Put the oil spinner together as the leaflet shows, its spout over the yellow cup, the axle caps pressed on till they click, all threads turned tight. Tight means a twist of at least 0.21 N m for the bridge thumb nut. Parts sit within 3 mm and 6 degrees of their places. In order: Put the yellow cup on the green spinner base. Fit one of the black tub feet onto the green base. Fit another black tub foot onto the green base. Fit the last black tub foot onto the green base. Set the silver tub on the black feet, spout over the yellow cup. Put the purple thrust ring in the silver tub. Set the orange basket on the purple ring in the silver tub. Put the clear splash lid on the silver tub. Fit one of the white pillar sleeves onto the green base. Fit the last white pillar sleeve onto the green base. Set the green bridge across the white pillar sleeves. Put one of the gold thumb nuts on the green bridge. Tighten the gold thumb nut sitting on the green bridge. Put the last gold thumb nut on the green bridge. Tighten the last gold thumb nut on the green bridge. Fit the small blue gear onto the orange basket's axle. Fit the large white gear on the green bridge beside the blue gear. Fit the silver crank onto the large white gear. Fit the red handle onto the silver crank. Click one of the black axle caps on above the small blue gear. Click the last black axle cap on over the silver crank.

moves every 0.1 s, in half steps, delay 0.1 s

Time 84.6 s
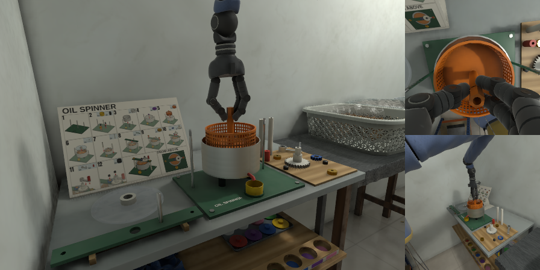C515 R516532426503600500596497529008t500485676i515514677m485517678e609402455

R499546498
R501528497t500512495i500492497m500487495
Rt500504498i500497499m500496498
Rt500499500i500501500m500501500
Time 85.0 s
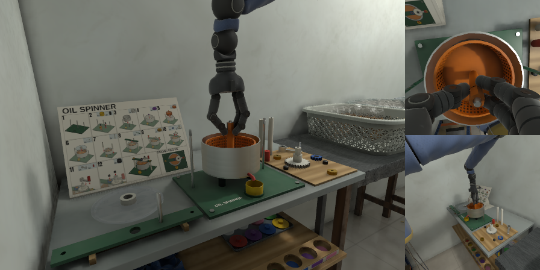C515 R516542426503600500596497529008t500485676i515514677m485517678e607409456

Rt500498500i500502500m500502500
R499496496t500497500i500503500m500503500
Rt500496500i500504500m500504500
Rt500494500i500507500m500505500
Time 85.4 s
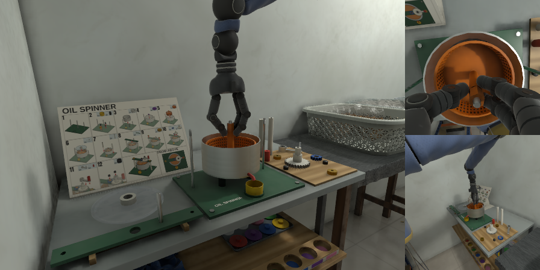C515 R516542426502600500596498529013t500482676i515516678m485520678e607409456

hold
Rm500502500
R501492497m500499500
R501470497
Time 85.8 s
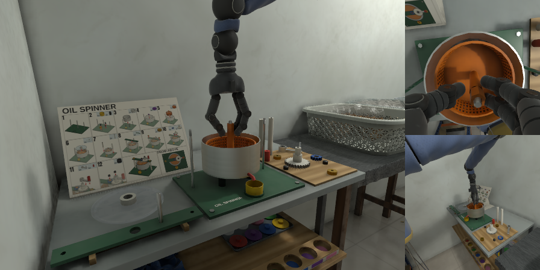C515 R516542426502600500596498529024t500477676i515522678m485524678e607409456

R501444497
R499416496e511452490
R491398492
R473396483
